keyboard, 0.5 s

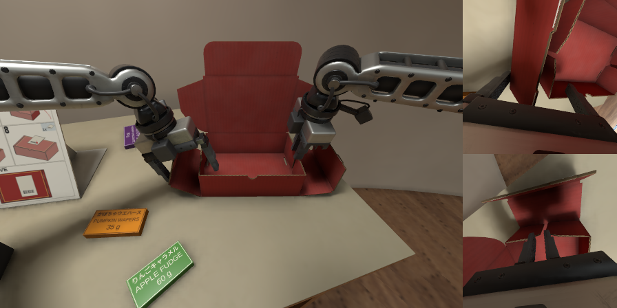R 167 302 352, -1 98 19, 2 19 -98, 18. L -94 312 292, 31 95 0, 95 -31 1, 110. Base. Head -10 42. Camera 379, 0 67 75, 100 0 0

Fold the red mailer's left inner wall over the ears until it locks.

R> z2 L> d29 r44 l19 x1
